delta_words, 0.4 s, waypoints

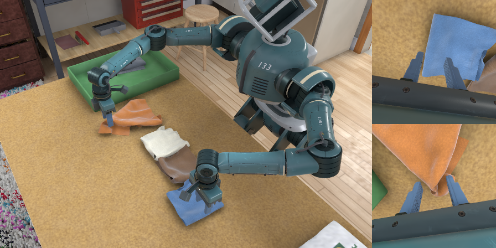R -307 949 1026, 0 100 1, 51 0 -86, 46. L 61 938 624, -2 100 3, -51 -4 86, 40. Base. Camera 999, 0 69 73, 100 -1 0

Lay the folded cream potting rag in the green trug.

R right 9 up 58 near 2 cw 8 L right 0 B500500500
